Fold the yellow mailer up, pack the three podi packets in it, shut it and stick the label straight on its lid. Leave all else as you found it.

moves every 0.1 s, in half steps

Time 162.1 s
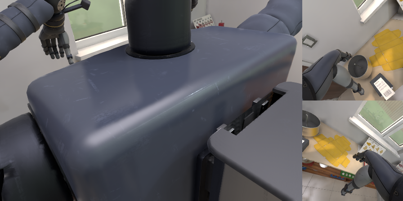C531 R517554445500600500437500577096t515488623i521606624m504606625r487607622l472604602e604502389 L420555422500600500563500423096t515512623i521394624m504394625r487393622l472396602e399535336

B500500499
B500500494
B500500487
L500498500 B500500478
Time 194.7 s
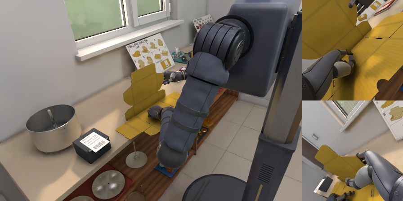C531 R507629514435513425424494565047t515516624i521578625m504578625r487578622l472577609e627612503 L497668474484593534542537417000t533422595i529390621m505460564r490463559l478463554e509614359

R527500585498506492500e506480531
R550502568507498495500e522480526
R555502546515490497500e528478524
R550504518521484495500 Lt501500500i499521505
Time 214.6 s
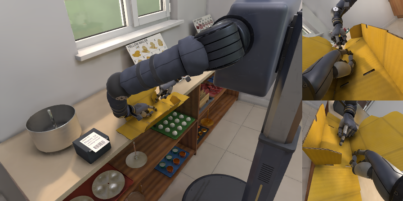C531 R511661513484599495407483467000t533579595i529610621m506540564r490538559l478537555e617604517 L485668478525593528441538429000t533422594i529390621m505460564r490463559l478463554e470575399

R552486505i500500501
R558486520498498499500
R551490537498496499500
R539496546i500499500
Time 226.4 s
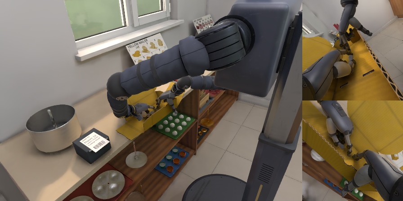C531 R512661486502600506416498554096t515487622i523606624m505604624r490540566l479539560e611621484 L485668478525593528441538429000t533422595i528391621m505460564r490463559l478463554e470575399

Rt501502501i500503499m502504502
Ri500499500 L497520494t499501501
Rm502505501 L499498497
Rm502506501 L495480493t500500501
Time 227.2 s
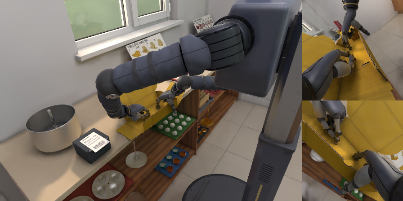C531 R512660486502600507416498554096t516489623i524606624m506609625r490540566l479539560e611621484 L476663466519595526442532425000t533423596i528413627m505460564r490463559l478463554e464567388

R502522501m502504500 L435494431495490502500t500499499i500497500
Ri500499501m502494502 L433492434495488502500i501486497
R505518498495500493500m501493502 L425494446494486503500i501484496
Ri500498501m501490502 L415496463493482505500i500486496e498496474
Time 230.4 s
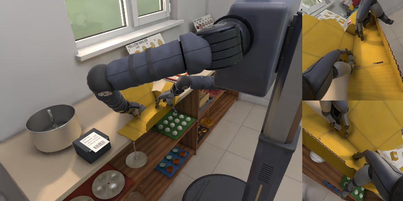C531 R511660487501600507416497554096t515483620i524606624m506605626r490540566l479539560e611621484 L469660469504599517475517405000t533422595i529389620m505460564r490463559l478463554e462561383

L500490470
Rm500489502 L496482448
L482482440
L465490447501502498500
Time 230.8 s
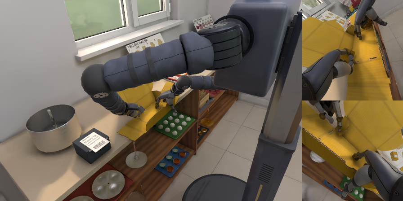C531 R511660487501600507416497554096t515483620i524606624m506606625r490540566l479539560e611621484 L468657459504599517475517405000t533422595i528390621m505460564r490463559l478463554e461557374

Rt500501500m500489502 L457498458499504497500
L452504467498504499500i501500500
L453506470
Rm500490502 L458508473500502500500
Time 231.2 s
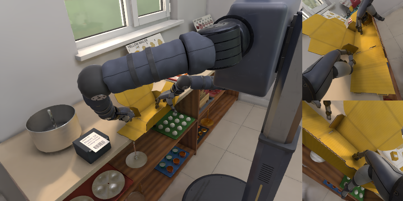C531 R511660487501600507416497554096t514483620i524606624m506605625r490540566l479539560e611621484 L458657451505598517473517405000t533422595i529390621m505460564r490463559l478463554e461556369

L475506484
Rt500499500
hold
hold
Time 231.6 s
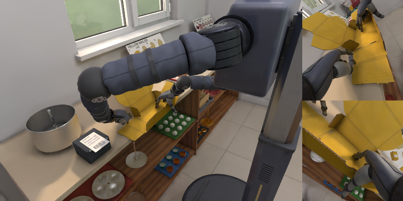C531 R511661487501600507416497554096t514483620i524606624m506606625r490540566l479539560e611621484 L455657448505598517472518406000t533422595i529390621m505460564r490463559l478463554e461557368

Rt501500500 L499500502
Rt501501500m499490503
L496502503
hold
hold
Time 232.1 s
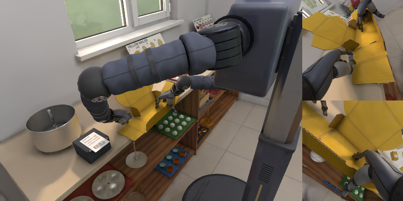C531 R511660486501600507416497554096t515483620i524606624m506606625r490540566l479539560e611621484 L455657449505598517472518406000t533422595i529390621m505460564r490463559l478463554e461557368

Rt499500500m500490502
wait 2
Rm500491502 L514504478
L541508440498496499500
L559512416498494499500
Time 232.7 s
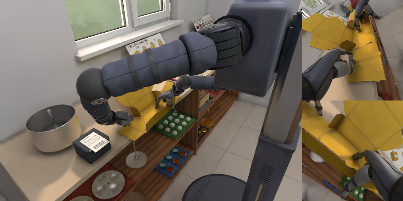C531 R511661487501600507416497554096t514483620i524606624m506605625r490540566l479539560e611621484 L459658443505599516473517405000t533422595i529390621m505460564r490463559l478463554e462556362

L562512411500494500500
L564512416500494500500
Rm500491503 L567512423501494498500
L561512463
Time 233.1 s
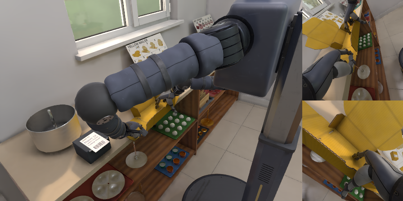C531 R511661487501600507416497554096t514483620i524606624m506606625r490540566l479539560e611621484 L474660424504598517478517404000t533422595i529390621m505460564r490463559l478463554e468557342

L550510520
L516504559498504499500
L470498568498512499500
Rm501490502 L451496565500518500500
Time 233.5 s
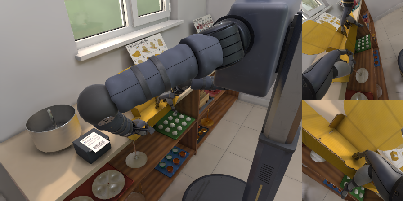C531 R511660486501600507416497554096t514483620i524606624m506607625r490540566l479539560e611621484 L479661430504598517476517405000t533422595i529390621m505460564r490463559l478463554e466559349

L460496562500518500500i499500500
L477496563500518500500
L495496568500520500500
Rm500491502 L515502565498518499500i499498499
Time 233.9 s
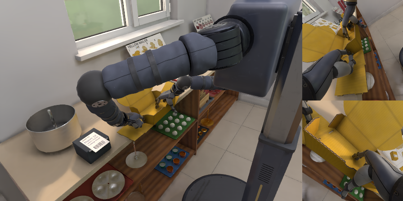C531 R511660487501600507416497554096t514483620i524606624m506606625r490540566l479539560e611621484 L472660445507598516460518410000t533422595i529392622m505460564r490463559l478463554e461558366

L529506559500516500500
Rm500492502 L548508542500512500500i499497499
L561508522
L550506509
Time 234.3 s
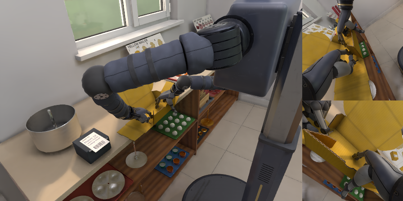C531 R511661487501600507416497554096t514483620i524606624m506606625r490540566l479539560e611621484 L482661454509598515453517414000t533422595i527390621m505460564r490463559l478463554e461559376

Li501498500
L502502501
Rt501500500
Li502498499
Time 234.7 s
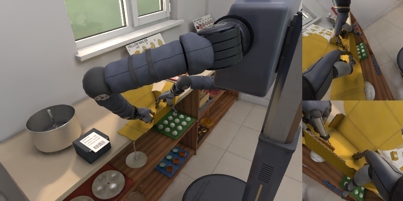C531 R511661487501600507416497554096t514483620i524606624m506606625r490540566l479539560e611621484 L485662454508598515453518414000t533422595i528388621m505460564r490463559l478463554e461560376

Rm500492503 L499500502
hold
hold
Li501500499
Rt499500500
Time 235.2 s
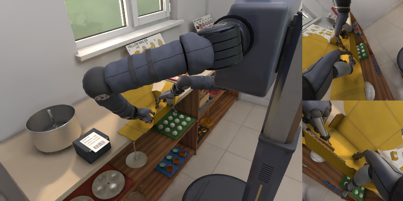C531 R511660486501600507416497554096t515483620i524606624m506606625r490540566l479539560e611621484 L485662454509598515453518414000t533422595i529387621m505460564r490463559l478463554e461560376

L479500500i501502500
L452498497i501503501
L439496483500496500500i501502501
L447494464500490500500i500502501
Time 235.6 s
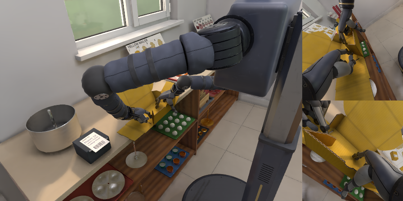C531 R511660487501600507416497554096t515483620i524606624m506606625r490540566l479539560e611621484 L477661453508598516454518413000t533422595i530390621m505460564r490463559l478463554e461559374

L459496453500488500500i499500500
Rm500492502 L473500449500488500500
L480504448498490499500
L482504449498490499500
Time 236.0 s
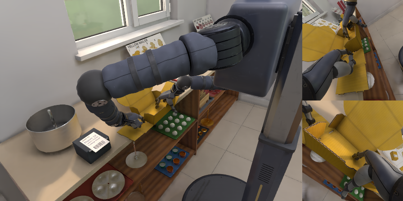C531 R511660486501600507416497554096t514483620i524606624m506607625r490540566l479539560e611621484 L471660443507598516461518410000t533422595i529390621m505460564r490463559l478463554e462557363

L486502463500492500500
L492502485
hold
L498502504
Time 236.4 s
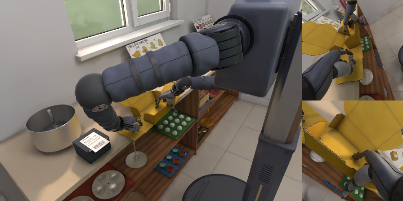C531 R511660486501600507416497554096t514483620i524606624m506606625r490540566l479539560e611621484 L469660436506598517465518408000t533422595i529390621m505460564r490463559l478463554e463557358

hold
hold
hold
Le502508496
Le507512483
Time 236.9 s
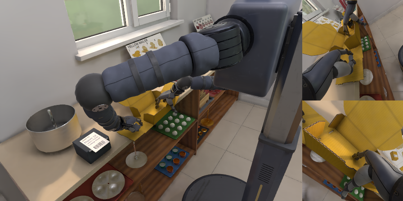C531 R511661486501600507416497554096t514483620i524606624m506606625r490540566l479539560e611621484 L469660437506598516465518408000t533422595i529390621m505460564r490463559l478463554e463558357

Le510516478
Le511520479
Le512520477
Le513522480
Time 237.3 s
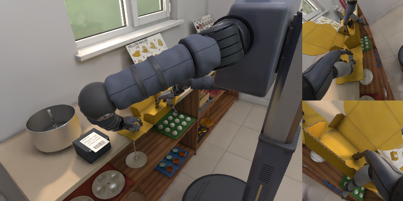C531 R511661486501600507416497554096t514483620i524606624m506606625r490540566l479539560e611621484 L469660436506598516465518408000t533422595i529390621m505460564r490463559l478463554e465562353

Le514522478
Le515524481
hold
hold
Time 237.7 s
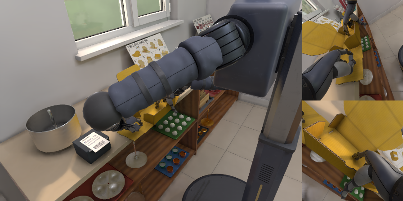C531 R511660486501600507416497554096t514483620i524606624m506606625r490540566l479539560e611621484 L469660436506598516465518408000t533422595i529390621m505460564r490463559l478463554e468566350

hold
L494466485497514501500
L489430474494528503500
L491418495491528504500
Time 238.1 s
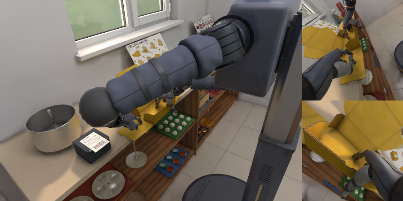C531 R511660487501600507416497554096t514483620i524606624m506606625r490540566l479539560e611621484 L468655434506599515458516411000t533422595i529390621m505460564r490463559l478463554e467560347

Rt501501500 L499422527489526503500
L509432555487522500500
L517446570487516495500
Rt500500501 L523468571488512484500
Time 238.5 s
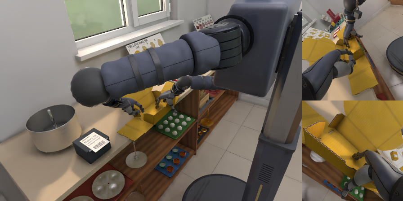C531 R511661487501600507416497554096t515483619i524606624m506606625r490540566l479539560e611621484 L470638442508600504442508419000t533422595i529390621m505460564r490463559l478463554e462552357

L529486564490508472500
L532498558490504467500
L530502555490504467500
L531504553490504467500
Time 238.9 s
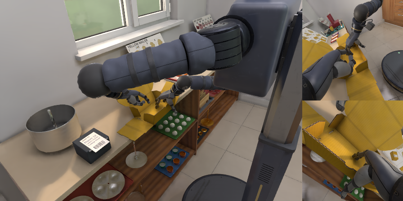C531 R511661486501600507416497554096t515483620i524606624m506606625r490540566l479539560e611621484 L478636455530595496440515421000t533422595i529390621m505460564r490463559l478463554e461557373

Rt500501500 L530502550493504471500
Rt500502500 L519502533496502482500
hold
Rm500492502
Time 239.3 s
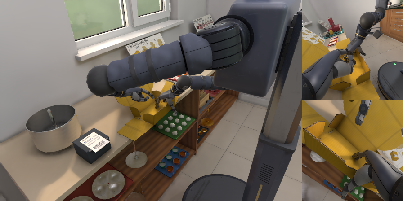C531 R511661487501600507416497554096t515483620i524606624m506606625r490540566l479539560e611621484 L483636462543590492441521422000t533422595i529390621m505460564r490463559l478463554e462561382

Rt499500500
hold
hold
L496502503
L496504503
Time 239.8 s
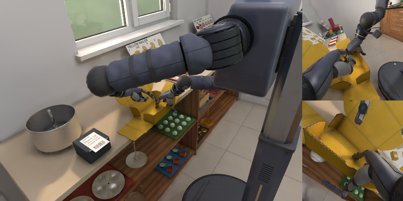C531 R511661487501600507416497554096t514483620i524606624m506606625r490540566l479539560e611621484 L482636461543590492442521422000t533422595i529390621m505460564r490463559l478463554e462561382

hold
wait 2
Rm500492503 Lt500502502i500500501m500500501
Lt499515515i498501502m500502512
Lt493547531i496503503m500490541r500499501l500500501
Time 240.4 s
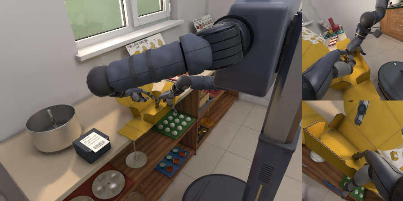C531 R511660487501600507416497554096t514483620i524606624m506606625r490540566l479539560e611621484 L482636462543590492442521422000t533425598i529390622m505461566r490463559l478463554e462561382

Lt488574528i495504502m500459557r500499503l501499503
Lt487568516m501435548r500498506
Lt488549500i498502501m501443522l501499504
Rt501500500 Lt492526496m500470504l500499503
